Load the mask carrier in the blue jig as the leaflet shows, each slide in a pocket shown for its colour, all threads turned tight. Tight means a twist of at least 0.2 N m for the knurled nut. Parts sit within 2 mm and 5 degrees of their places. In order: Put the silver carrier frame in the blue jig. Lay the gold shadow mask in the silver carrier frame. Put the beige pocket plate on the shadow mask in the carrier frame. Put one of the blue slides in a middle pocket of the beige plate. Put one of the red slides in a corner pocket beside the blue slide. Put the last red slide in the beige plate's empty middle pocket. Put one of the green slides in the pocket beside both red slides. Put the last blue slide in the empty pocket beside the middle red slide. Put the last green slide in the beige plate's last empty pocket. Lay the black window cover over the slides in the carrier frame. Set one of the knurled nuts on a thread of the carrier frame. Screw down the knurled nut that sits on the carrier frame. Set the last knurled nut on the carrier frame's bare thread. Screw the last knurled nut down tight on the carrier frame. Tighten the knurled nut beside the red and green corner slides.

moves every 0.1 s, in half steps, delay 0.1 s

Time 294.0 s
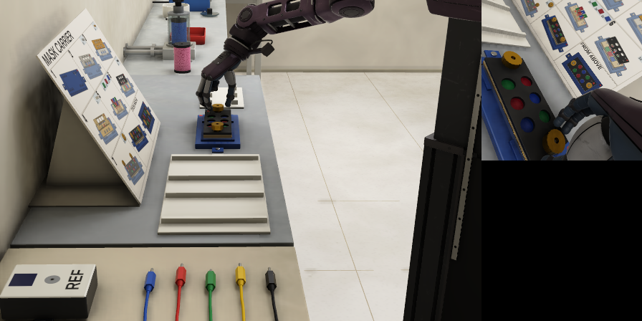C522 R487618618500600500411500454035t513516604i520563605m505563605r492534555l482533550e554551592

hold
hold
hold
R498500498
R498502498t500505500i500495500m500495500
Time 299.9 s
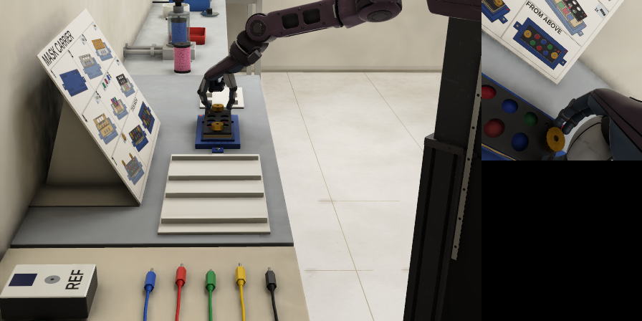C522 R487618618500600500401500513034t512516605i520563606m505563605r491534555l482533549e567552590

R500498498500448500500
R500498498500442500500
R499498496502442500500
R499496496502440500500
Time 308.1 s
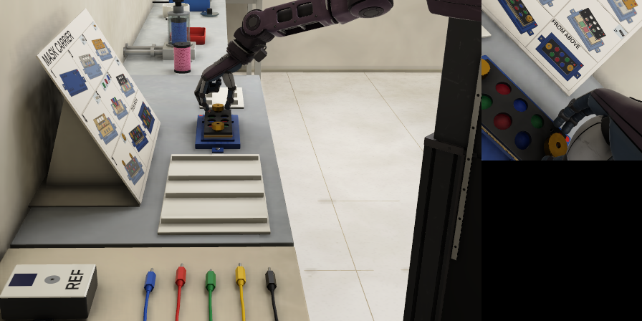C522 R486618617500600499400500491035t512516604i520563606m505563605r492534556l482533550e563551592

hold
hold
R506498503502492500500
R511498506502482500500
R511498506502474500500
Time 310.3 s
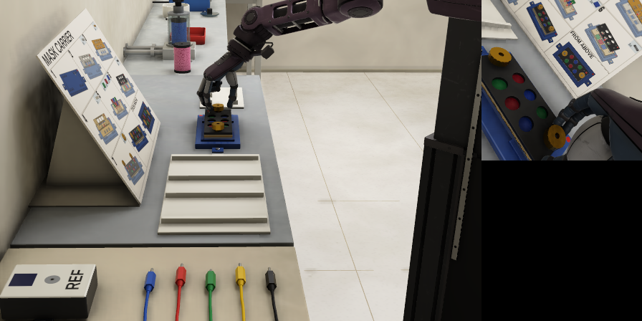C522 R487618619500600500405500468034t512516604i520563606m505563605r492534556l482533550e558551592

R497498493500498500500t500504500i500494500m500496500
Rt500504500i500494500m500494500
Rt500504500i500499500m500494500
Rt500504500m500495500
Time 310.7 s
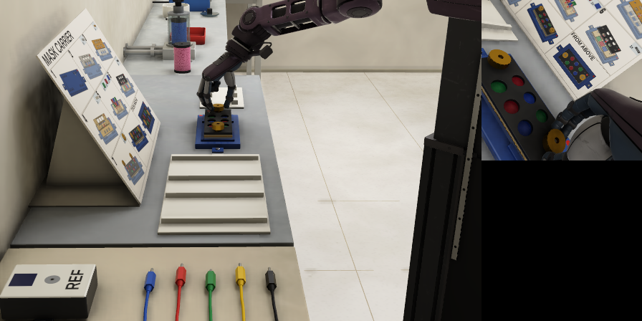C522 R486618618500600500406500467023t512520604i520556606m505557605r492534556l482533550e558551592

Rt500505500m500499499
Rt501506498i499493498m500496498
Rt502516495i499488497m499491496r500500498l500500498
Rt503526490i498483495m499485494
R500498498500504498500t502520493i498488496m499489495r500500497l501500498
R502498498500516498500m500490496l501501498
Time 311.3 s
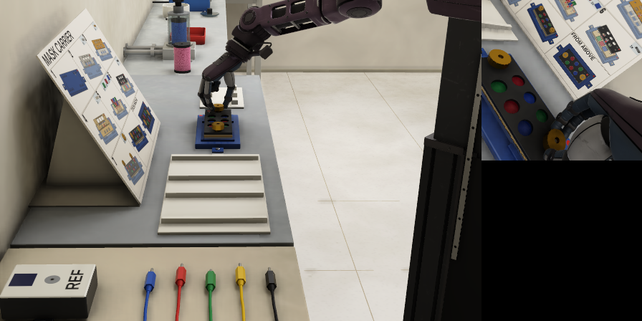C522 R486618618500600500406500467018t513524604i520555605m505554605r492534554l482533549e558551592

R502498498502530500500r500500498
R502498498502538500500t503522492i498488496m500489496r500500498l500500498
R502498498500538500500t505524491i498486496m499487495r500500498l500500498
R502498498500524500500t506527489i498485495m499485493r500500498
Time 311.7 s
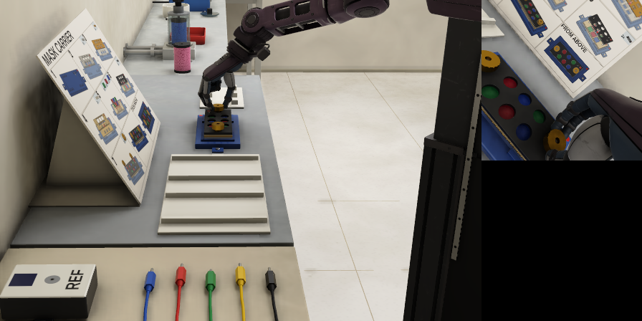C522 R487618618501600501401501484018t510524604i520555605m505555605r492534552l483534546e562551592

Rt508527489r500500498l500500498
Rt508526489i497484494r500500498
Rr500501498l500501498
hold
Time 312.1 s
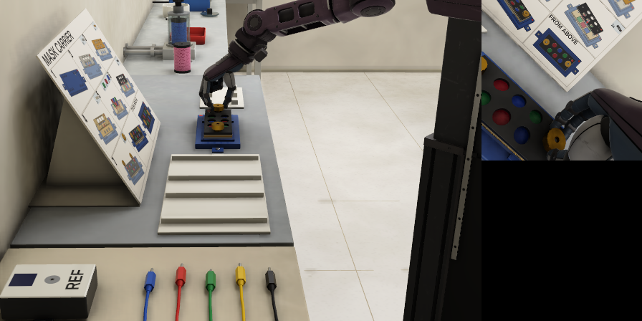C522 R487618618501600500400501494016t510525604i522555605m505554605r492534549l482534544e564550592

R501498496500506500500
R501498496500514500500
R501498496500520500500t509526489r499501499l500501500
R501498496502522500500e510510492
R500498498502518500500
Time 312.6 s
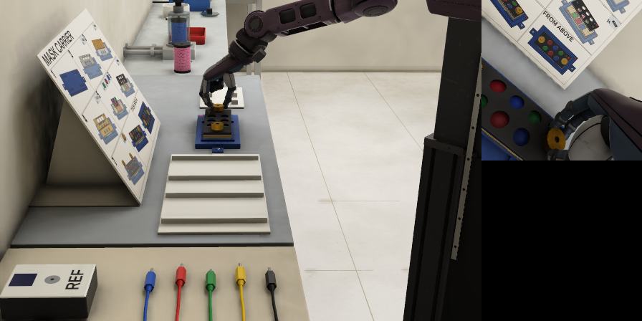C522 R487619618501600500400501502016t509525604i522554605m505554605r492535548l482535543e565550592

hold
R501498496500504500500t511526489i496483494r500501499
hold
hold
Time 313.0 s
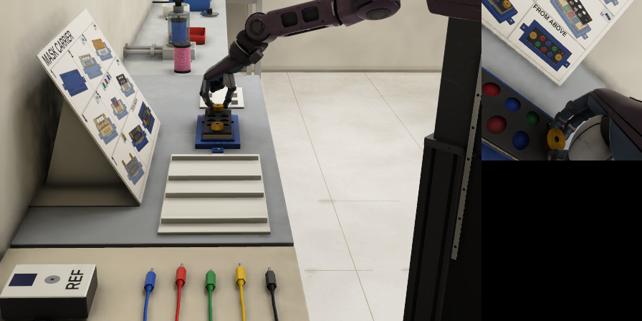C522 R487619618500600500400500510016t509525604i522554605m505553605r491536547l482536543e566551591

R501498496500512500500t513526489
R501498496500522500500
R501496496502518500500
Rt514526488i495483493m500487494
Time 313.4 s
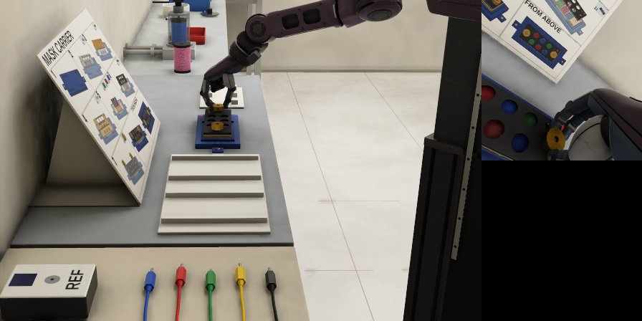C522 R487619618500600500401500517016t509525604i522554605m505553605r491536547l482536543e567552590

R501498496
R501498496500502500500
hold
R501498496500506500500t515527488i496482493
R501498496500512500500
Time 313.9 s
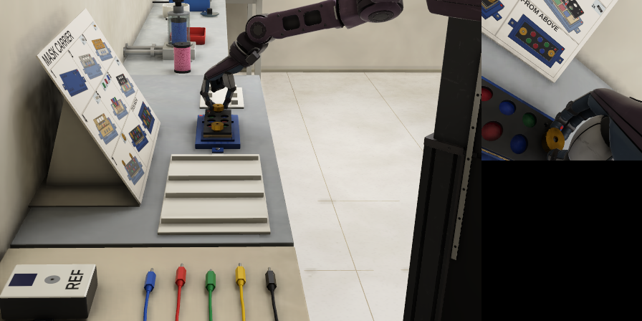C522 R487618618500600501402500520016t509525603i521555606m506553605r491536547l482536543e568552590

R501498494500514500500
Ri497481492m499491496
R500498490i497480492m499493497
R500498490
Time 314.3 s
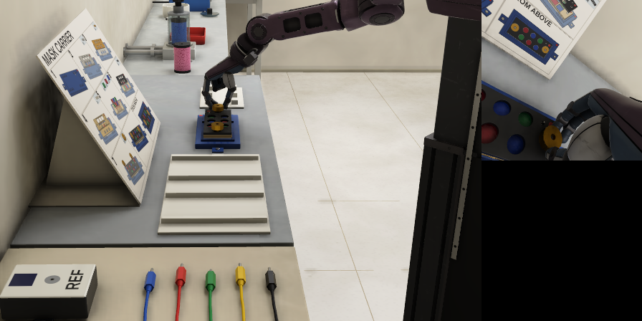C522 R487618619500600501404500527014t512526604i519556606m505549603r491536547l482536543e568554589

hold
R501498496500500500500
hold
Rm500496498
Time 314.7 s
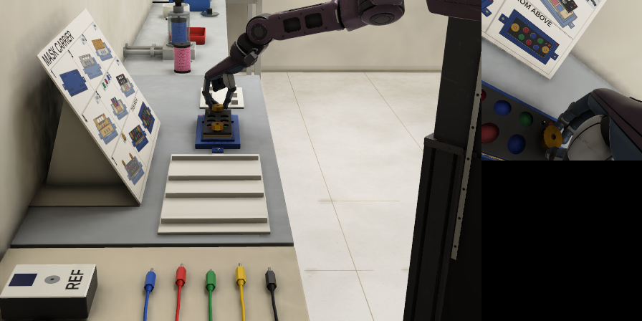C522 R487619619500600501404500527013t512526603i518556606m505548603r491536547l482536543e568554589

Rt509522490i500481493m500498499
hold
Rt507520491
Rt504510497i501491498
Rt501500500i500501500m500501501
Rt500498500i499502500m500504501
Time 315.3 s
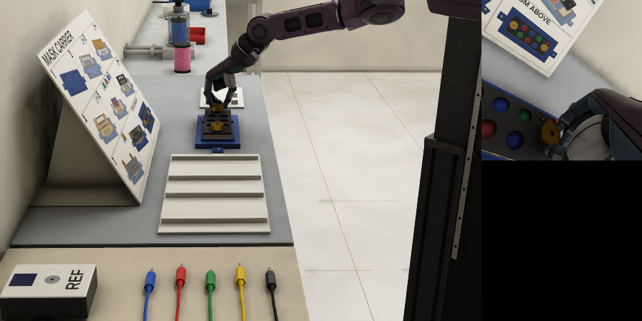C522 R488619620500600501404500527009t514527603i517557606m504542600r491536547l482536543e568553589

Rt501496500i499504500m500506501
Rt501491500i500508499m500516502r500499502l500499502
Rt500490500i502508499m501521504r500499503
Rt499493501i503504500m501524505r500497504l501498505
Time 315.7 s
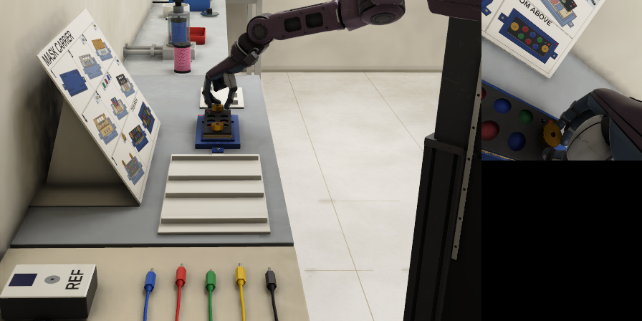C522 R487618619500600501404500527022t515521604i516563605m504549601r491535548l482535544e568554589

Rt498497501i503498500m501513503r500499505l500499502
Rm500501501l501498503
Rr500500503l500499502
Rm500496500l501499502
